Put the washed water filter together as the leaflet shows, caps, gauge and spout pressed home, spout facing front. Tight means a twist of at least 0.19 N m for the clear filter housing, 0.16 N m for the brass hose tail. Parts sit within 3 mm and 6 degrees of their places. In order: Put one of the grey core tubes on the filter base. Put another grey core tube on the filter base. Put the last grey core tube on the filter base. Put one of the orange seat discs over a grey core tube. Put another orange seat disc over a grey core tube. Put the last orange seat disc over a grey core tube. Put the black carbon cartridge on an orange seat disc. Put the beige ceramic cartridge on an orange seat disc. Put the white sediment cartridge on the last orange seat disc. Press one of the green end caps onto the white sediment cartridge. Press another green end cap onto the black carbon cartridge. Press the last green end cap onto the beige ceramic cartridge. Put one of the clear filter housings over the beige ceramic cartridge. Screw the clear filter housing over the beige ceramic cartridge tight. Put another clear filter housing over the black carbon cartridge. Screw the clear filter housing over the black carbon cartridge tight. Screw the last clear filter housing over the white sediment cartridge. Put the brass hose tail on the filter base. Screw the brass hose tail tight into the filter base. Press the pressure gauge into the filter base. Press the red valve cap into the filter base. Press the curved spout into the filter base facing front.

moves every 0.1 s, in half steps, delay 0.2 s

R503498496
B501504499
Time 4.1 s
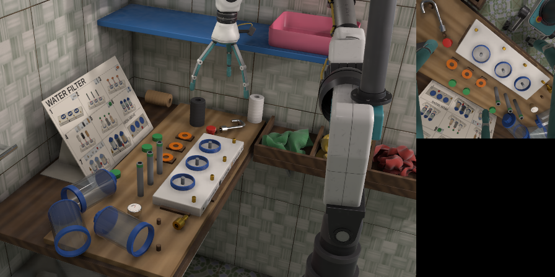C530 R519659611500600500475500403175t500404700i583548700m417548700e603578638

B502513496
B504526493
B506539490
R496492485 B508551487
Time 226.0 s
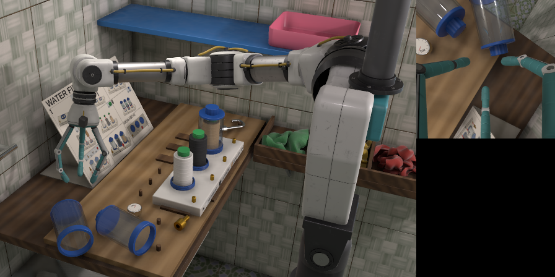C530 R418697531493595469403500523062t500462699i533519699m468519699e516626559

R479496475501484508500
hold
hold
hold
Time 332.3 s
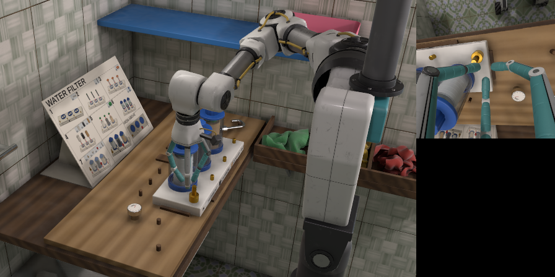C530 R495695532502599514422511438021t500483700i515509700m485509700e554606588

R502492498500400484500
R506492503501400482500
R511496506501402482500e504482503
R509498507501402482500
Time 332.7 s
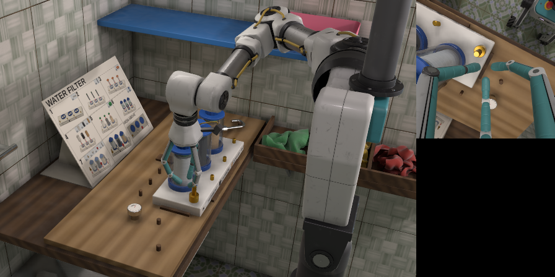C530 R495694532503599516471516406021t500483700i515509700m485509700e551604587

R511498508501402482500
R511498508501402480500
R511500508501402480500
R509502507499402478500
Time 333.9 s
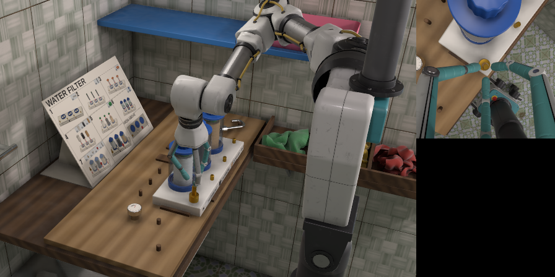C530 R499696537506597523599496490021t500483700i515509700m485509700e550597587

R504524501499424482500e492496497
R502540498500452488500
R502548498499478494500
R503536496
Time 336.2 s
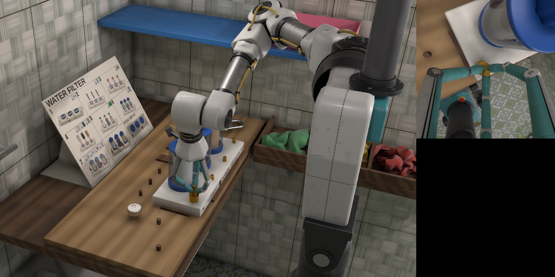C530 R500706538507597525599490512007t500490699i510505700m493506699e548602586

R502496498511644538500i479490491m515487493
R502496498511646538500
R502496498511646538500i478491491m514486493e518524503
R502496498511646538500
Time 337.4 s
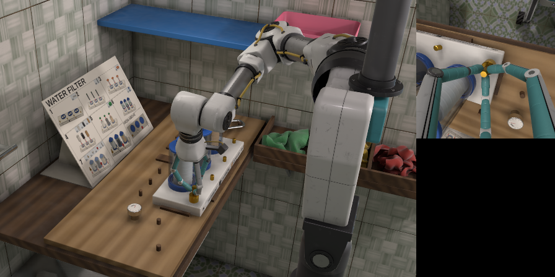C530 R500706538506597525421520442007t500489699i508505698m491505699e555615587

R502496498511646538500e514522498
R502496498511646538500i483491494m518485491
R502496498511646538500
R502496498511644536500
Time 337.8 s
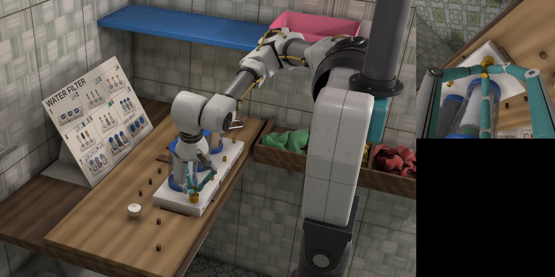C530 R500706538506597525403500523007t500490699i508505698m491505700e556619586

R503496496511644536500e511526496
R501496496511644538500i482490493m517483490
R501496496511646538500e512520498
R503496496509628534500
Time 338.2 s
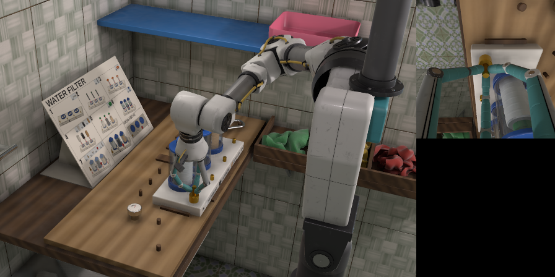C530 R500706538507597525455481587007t500490698i509506699m491506700e558624585

R502496498507584521500
hold
hold
hold
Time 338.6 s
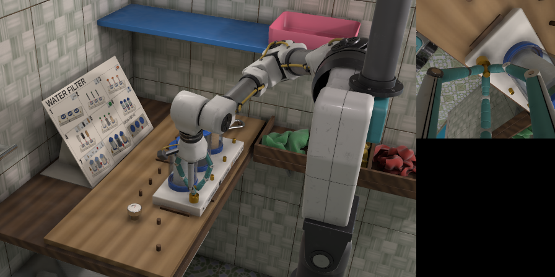C530 R500706538507597525512475596007t500490698i509505700m491505700e559627585

hold
R501496496502502500500t500508497i488494495m511490494
Rt500501499i498499499m502498499
Rt500499500i501500500m499500500
R503498496500492498500t500499500i501501500m499501500
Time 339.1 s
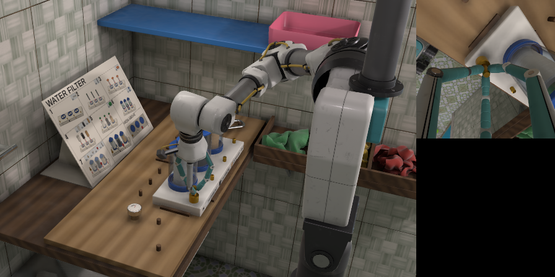C530 R500706538507597525514474596008t500490698i509506700m491506700e559627584

R502498498496452487500t500498500i501501500m498501500
R502498498493406477500t500498500i502501500m498501500
R500498498490372468500t500495500i505502499m495502499e497470508
R501496496491360464500t500496501i504502500
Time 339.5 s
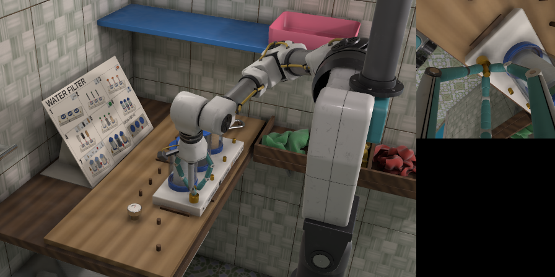C530 R500706538507597525491476597014t500487698i512507700m488507700e559626585

R501496496491358462500
R501498496491356462500m499501500
R502498498491356462500e495470507
R500498498491356462500
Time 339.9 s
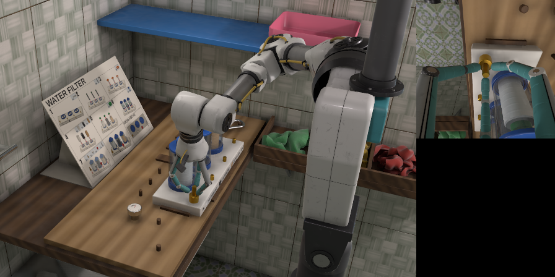C530 R500706538506597525419490558022t500483699i516509700m484509699e557622586

R500498498489356462500
R501498496489356462500
R500498498489356462500e497470506
R502496498491356462500
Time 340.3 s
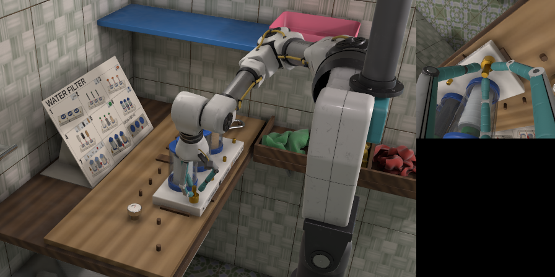C530 R500706538506597525403512477022t500483699i516509700m485509699e555617586

R500496498491356462500
R501498496491356462500e492472503
R500498498491356464500
R500498498489356464500
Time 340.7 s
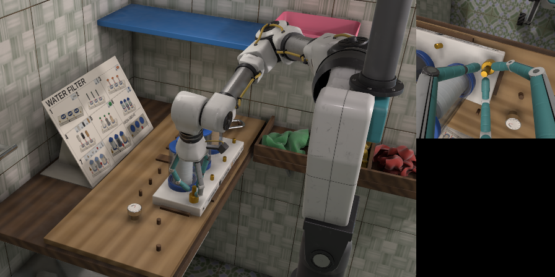C530 R500706538506597525458525413022t500483699i516509700m485509699e553613587

R502498498489356462500
R503498496491356462500e490470501
R501498496491356462500
R501496496491356462500t500499500
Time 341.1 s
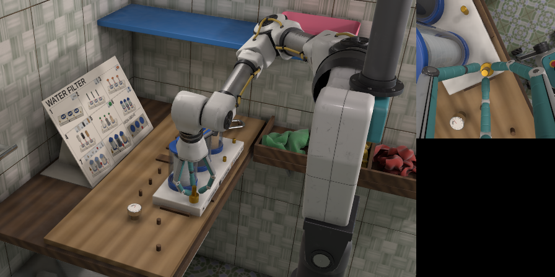C530 R500706538506597525542520411022t500483699i516509700m485509699e551608587

R500496498491356462500
R502496498491356462500
R502498498489356464500e494470499
R501498496489356462500
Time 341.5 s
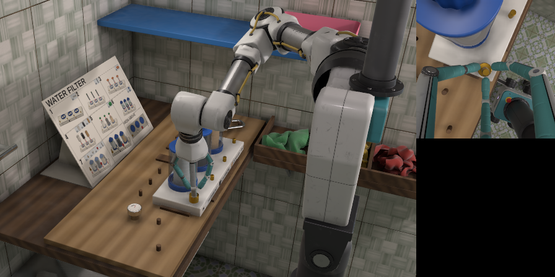C530 R500706538507597525596500474023t500482699i516509700m485509699e549604586

R500498498489356462500
R501498496491362464500
R502498498494402475500
hold
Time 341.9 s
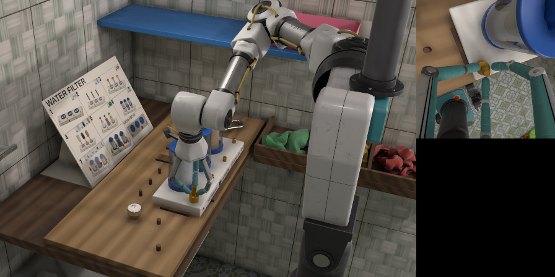C530 R500706538507597525582480554023t500482699i516509700m485509699e546599586

hold
R500498498500496500500
hold
hold
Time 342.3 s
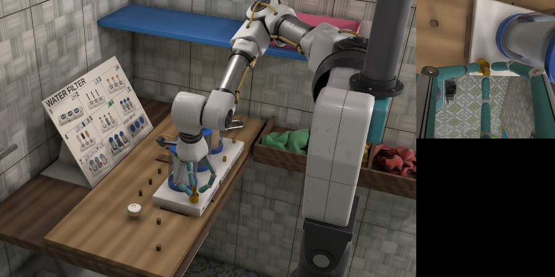C530 R500706538507597525566477571023t500482699i516509700m485509699e546598586

hold
Rt500505500i495497499m504498500
hold
Rt500505500i495497500m504498500
Rt500505500i496498500m504498500
Rt500505500i496498500m504498500
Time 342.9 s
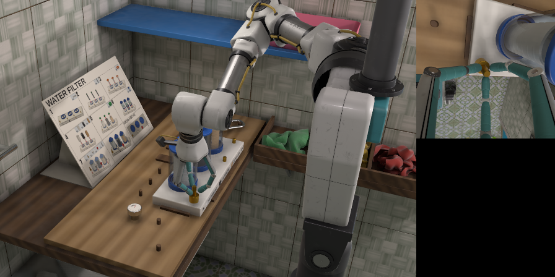C530 R500706538507597525566477571014t500487699i512507699m488507699e546598586

Rt500499500i499500500m504497500
Rt500504498i495497498m504497498
Rt500510496i488493495m510494495
Rt500513495i485491493m512493494
Rt500511496i486492494m512493495
R503496496501526506500
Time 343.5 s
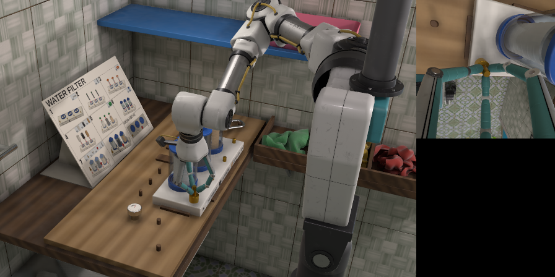C530 R500706538507597525566477571008t500490699i510505699m491505699e546598586

R503496496505570519500
R503496496508612529500e514516504
R501496496509634534500
R500496498509642536500
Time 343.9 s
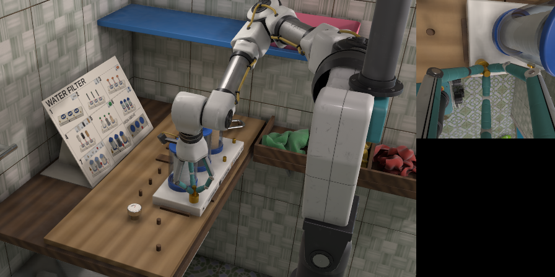C530 R500706538506597525587482546008t500490699i510504699m492506699e547600586

R500496498511644538500i484494494m509491496
R502496498511644538500
R502496498511644538500e520524505
R502496498511644538500i484495494m508490496
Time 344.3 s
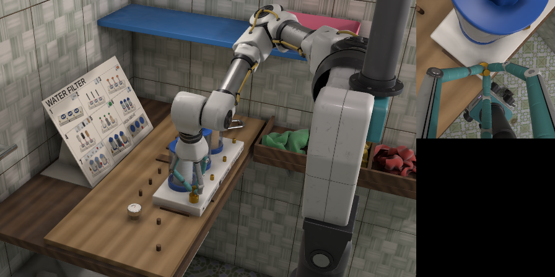C530 R500706538507597525594502466008t500489699i510504699m493507699e549604587

R500496498511644538500t500512496i484495494m509489495
R501496496511644536500t500511496i485496494
R501498496509644538500m508488495e516526500
R501496496511644538500i485497495m508488496
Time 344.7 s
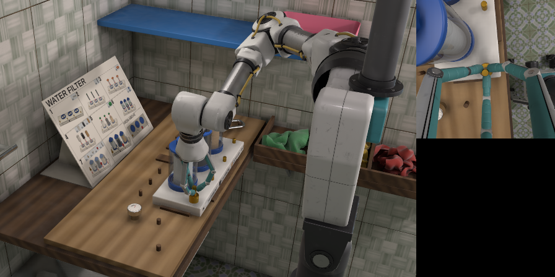C530 R500706538506597525534521409008t500489699i510504699m492507698e552609587

R500496498511644538500
R500496498511644538500e514522500
R500498498511644538500
R500498498511644538500
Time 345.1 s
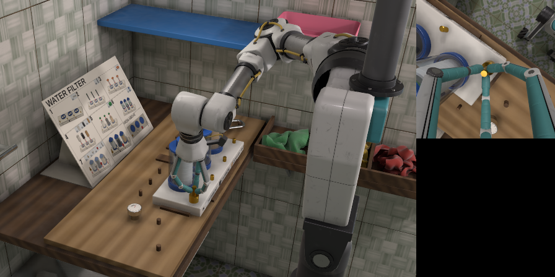C530 R500706538506597525450525417008t500489699i509504699m491506699e553613587

R500498498509644538500t500513496i484496495m512487494
R500498498509644538500t500514495m514486492e518520501
R500498498511644538500t500515494i482495493m516485491
R500498498511644536500t500515494i481494493m517484490
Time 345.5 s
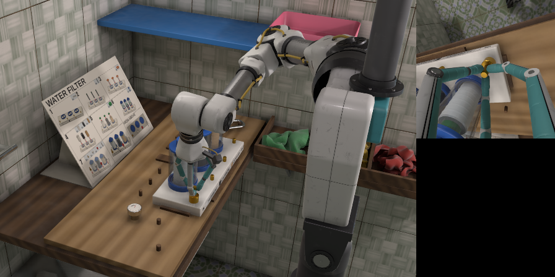C530 R500706538506597525402510485008t500490699i508504698m490506700e556618586

R500498498511644538500
R502496498511644538500t500514495m517484491e516522498
R502496498511646538500
R502496498511646538500
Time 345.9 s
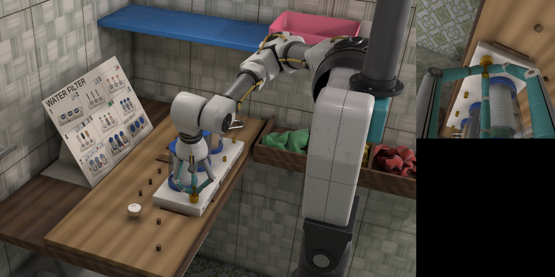C530 R500706538506597525424489563007t500491698i508504698m490506700e557622585

R502498498511644538500i481494493m518484490
R502498498510618530500e512518498
R502498498505574519500
hold
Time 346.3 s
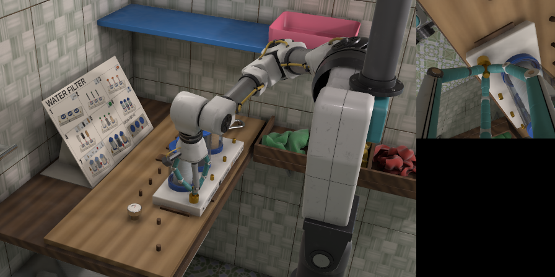C530 R500706538506597525498475597007t500491698i509505699m490506700e559627585

hold
Rt500512496i479494492m519484490
hold
Rt500509497i484495494m514488493
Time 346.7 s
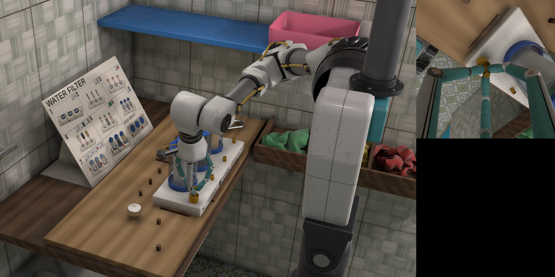C530 R500706538506597525513475596007t500491698i509505699m490506700e559627584

R502498498502500500500t500503499i495498498m505496498
R502498498502502500500t500499500i501500500m499500500
Rt500499500i501501500m499501500
R502498498500492498500t500499500i501501500m498501500
R502498498498452488500t500498500i501502500m498501500
R502498498494406475500t500497500i503502500m497502500
